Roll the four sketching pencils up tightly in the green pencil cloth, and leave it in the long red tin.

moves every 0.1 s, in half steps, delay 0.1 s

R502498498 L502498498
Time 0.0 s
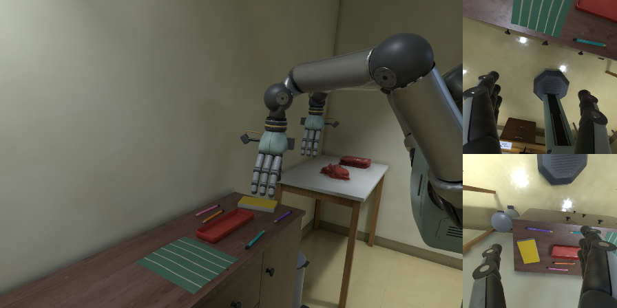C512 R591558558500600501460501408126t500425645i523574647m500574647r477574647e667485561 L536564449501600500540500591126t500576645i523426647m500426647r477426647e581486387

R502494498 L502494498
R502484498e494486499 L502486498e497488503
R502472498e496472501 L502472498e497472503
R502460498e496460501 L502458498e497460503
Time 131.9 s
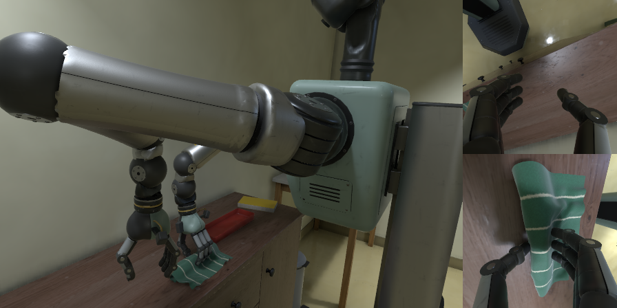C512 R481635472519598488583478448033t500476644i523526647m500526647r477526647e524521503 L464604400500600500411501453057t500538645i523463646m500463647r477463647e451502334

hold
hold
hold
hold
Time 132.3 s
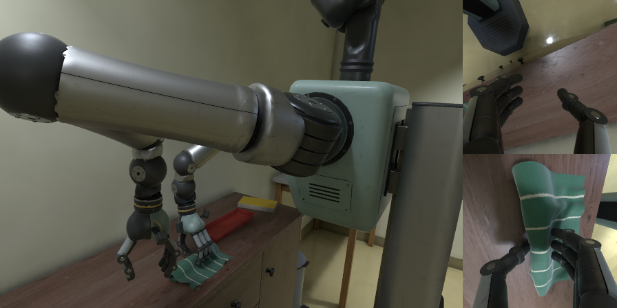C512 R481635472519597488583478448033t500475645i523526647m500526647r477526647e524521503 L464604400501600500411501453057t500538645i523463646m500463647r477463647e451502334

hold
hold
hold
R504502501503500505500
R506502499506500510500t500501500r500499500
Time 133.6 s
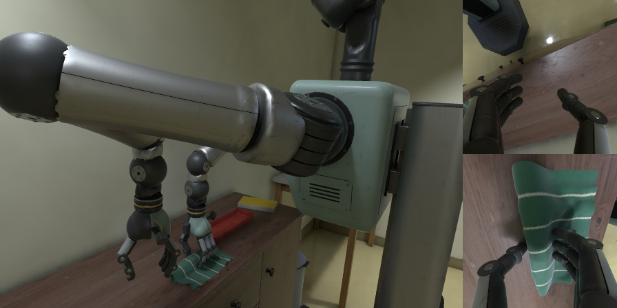C512 R482635472501600499585498447041t500470645i523528647m500529647r477529647e527518508 L464604400501600500411501453057t500538645i523463646m500463647r477463647e451502334

Rt500505500i500495500m500494500r500494500
Rt500505500i500495500
Rt500502499i500499499m500498499r500499499
Rt500508498i500496499m500495499r500496499
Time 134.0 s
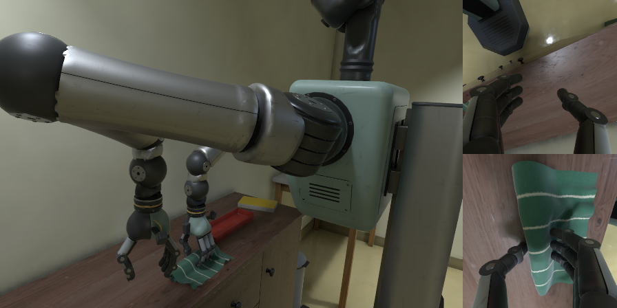C512 R482635472501600499585498447035t500472645i523525647m500525647r477525647e527518508 L464604400500600500411501453057t500538645i523463646m500463647r477463647e451502334

Rt500513496i500493498m500493498r500493498
Rt500514496m500492498
Rt500508498i500496499m500495499r500496499
R504506501t500502500r500499500
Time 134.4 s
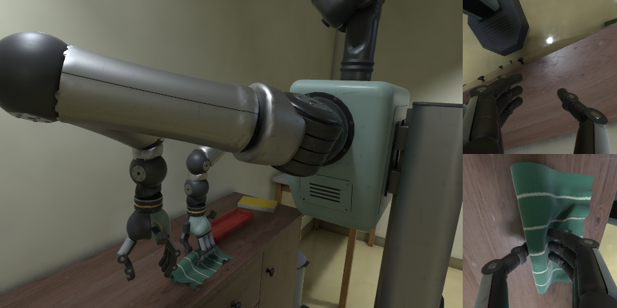C512 R482635472502600499585498447021t500481643i523520645m500521646r477520645e527518508 L464604400500600500411501453057t500538645i523463646m500463647r477463647e451502334

Ri500499501
R504508501
R502510500
Rt500501500i500499500m500499500
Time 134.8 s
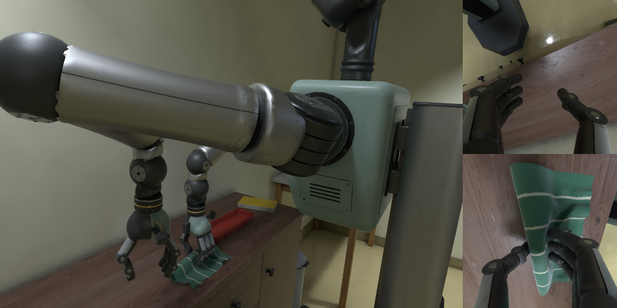C512 R482635472502600499585498447024t500479644i523521646m500521646r477521645e527518508 L464604400500600500411501453057t500538645i523463646m500463647r477463647e451502334

R504512501t500500501r500500501
R504514501t500499501i500500501m500500501
R504514501
R504516501
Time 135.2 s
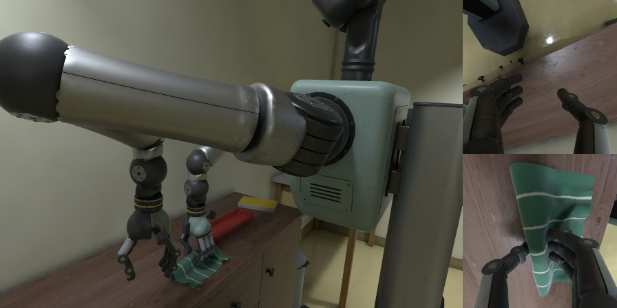C512 R482635472501600499585498447026t500478644i523522646m500521646r477522646e527518508 L464604400500600500411501453057t500538645i523463646m500463647r477463647e451502335

hold
R504506501
hold
hold
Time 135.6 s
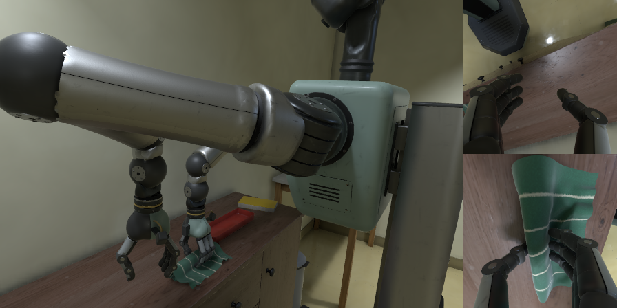C512 R482637472501600499585498447027t500477645i523522647m500522647r477522647e527519508 L464604400501600500411501453057t500538645i523463646m500463647r477463647e451502334

hold
Rt500501500
hold
hold
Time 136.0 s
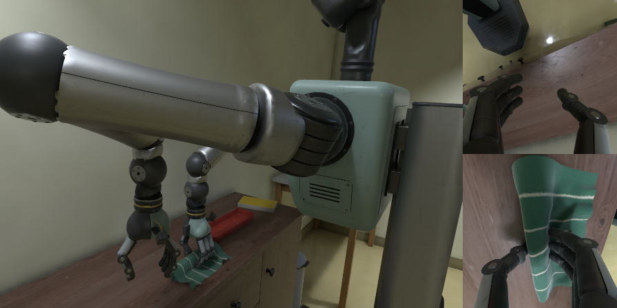C512 R482637472501600499585498447027t500477645i523522647m500522647r477522647e527519508 L464604400500600500411501453057t500538645i523463646m500463647r477463647e451502334

hold
R504502499t500502500
R504500499t500504499i500497499m500497499r500498499
hold
R504500501
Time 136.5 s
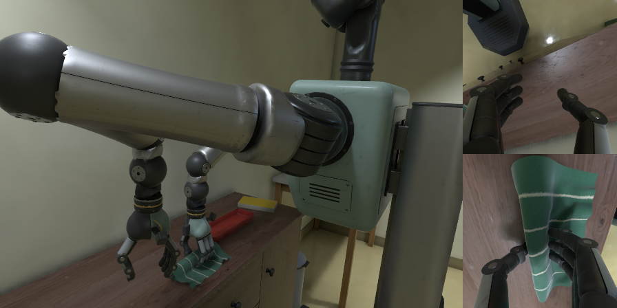C512 R482637472501600499585498447026t500477645i523521646m500521646r477521646e527519508 L464604400501600500411501453057t500538645i523463646m500463647r477463647e451502334

R504498501r500498500
hold
R504496499
R504490501
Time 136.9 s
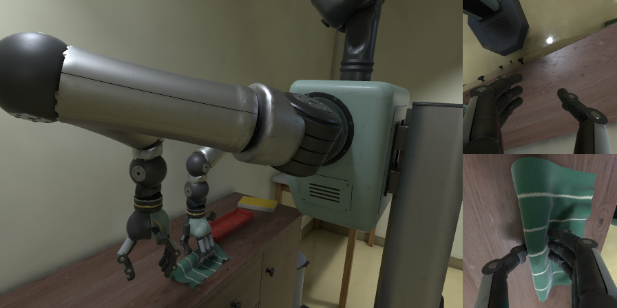C512 R482636472501600499585498447025t500478645i523521646m500521646r477521646e527519508 L464604400500600500411501453057t500538645i523463646m500463647r477463647e451502334

R502482500
R502474500t500503499m500498500
R502456500i500499500r500499500
R502440500r500499500
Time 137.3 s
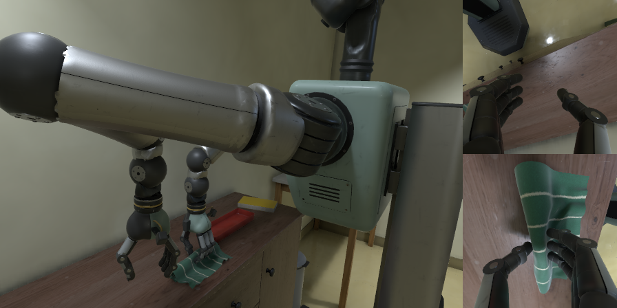C512 R482630472501600499585498447020t500480644i523519646m500519646r477519646e528515509 L464604400501600500411501453057t500538645i523463646m500463647r477463647e451502334

R503434503t500502500i500499500m500499500r500499500
R506438510i500499500r500499500e511452507
R507448522t500498502i500500501m500500501e514462511
R508470520t500501502i500497501m500497501r500496501
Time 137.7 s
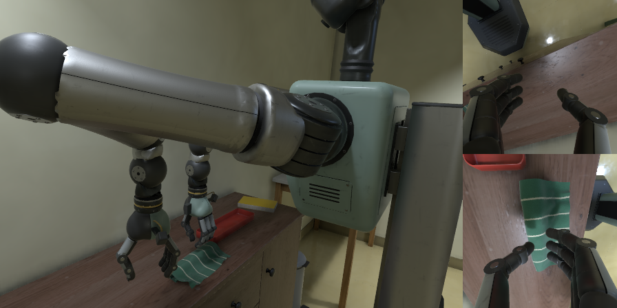C512 R483617474501600499585499447019t500481644i523519646m500518646r477518646e531505512 L464604400501600500411501453057t500538645i523463646m500463647r477463647e451502334

R506492510500500500500t500503501i500496501m500496501
Rt500505500i500495500m500494500r500495500
Rt500506500i500494500m500494500r500494500
Rt500505500i500494500m500494500r500494500
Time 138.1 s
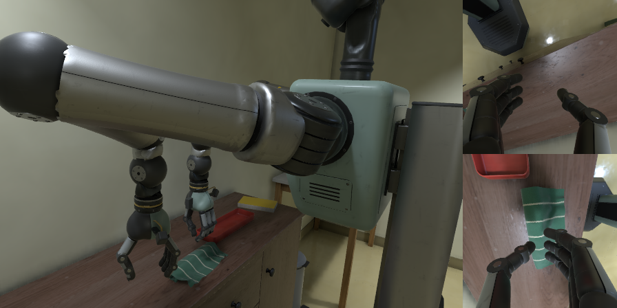C512 R483616475501600499585498447012t500484645i523515647m500513647r477514647e532504513 L464604400501600500411501453057t500538645i523463646m500463647r477463647e451502334

Rt500505500i500494500m500494500r500494500
Rt500501500i500500499m500500499r500500499
R502502500t500495500i500505500m500506500r500505500
R500506498500498500500t500491500i500509500m500510500r500510500
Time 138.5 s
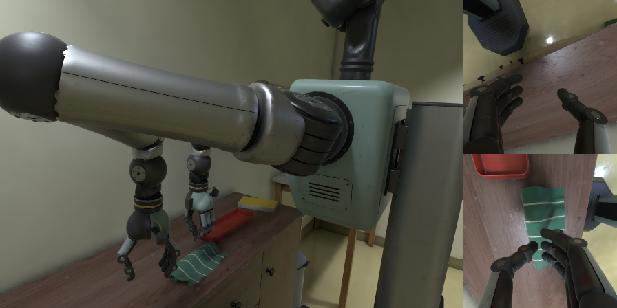C512 R483616475501600499585498447003t500488645i523510647m500509647r477510646e532504513 L464604400500600500411501453057t500538645i523463646m500463647r477463647e451502334

R500508498t500489500i500511500m500512500r500511500
R500510498500498500500t500488500i500511500m500512500r500512500
R501510496500496500500t500488500i500512500m500512500r500512500
R501510496t500488500i500512500m500512500r500512500
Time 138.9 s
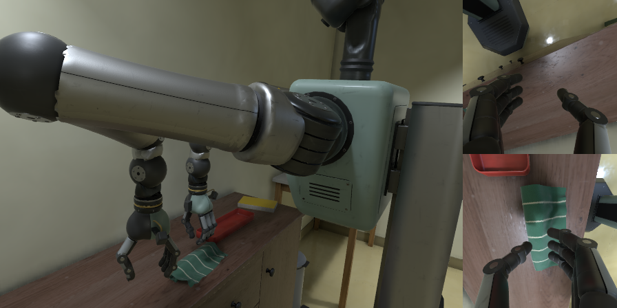C512 R483619475502600499586498449029t500476645i523523647m500523647r477523647e531506512 L464604400500600500411501453057t500538645i523463646m500463647r477463647e451502334

R500510498500498502500t500488500i500512500m500512500r500512500
R500510498500498502500t500490500i500509500r500509500
R502510498500498500500
R500510498500498500500
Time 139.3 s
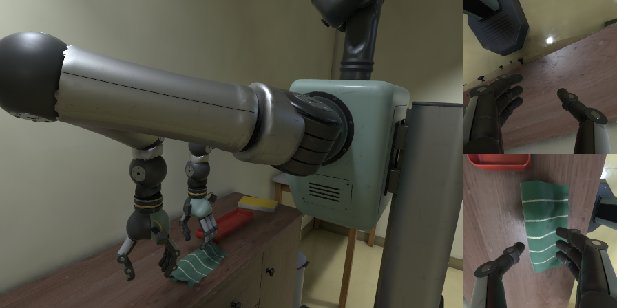C512 R482621474501600499587498450055t500463645i523536647m500536647r477536647e530508511 L464604400500600500411501453057t500538645i523463646m500463647r477463647e451502334

R500510498500498500500
R500508498500496500500
R500508498
R500510498
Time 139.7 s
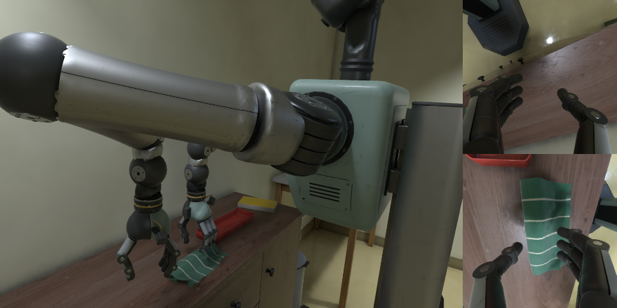C512 R482624473502600499588498452057t500462645i523537647m500536647r477537647e529510510 L464604400500600500411501453057t500538645i523463646m500463647r477463647e451502334

R500512498500498500500m500501500
R501514496
R503520497500498502500
R502526500
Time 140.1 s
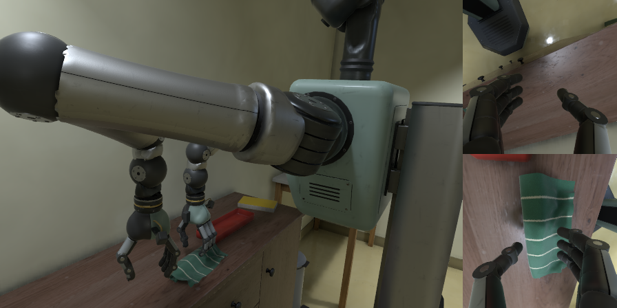C512 R481627473502600499588498453057t500462645i523537647m500537647r477537647e528511509 L464604400500600500411501453057t500538645i523463646m500463647r477463647e451502334

R502530500
R502532500t500501500i500499500m500499500r500499500
R502526500t500502500
R500518502t500509498i500496499m500496499r500496499
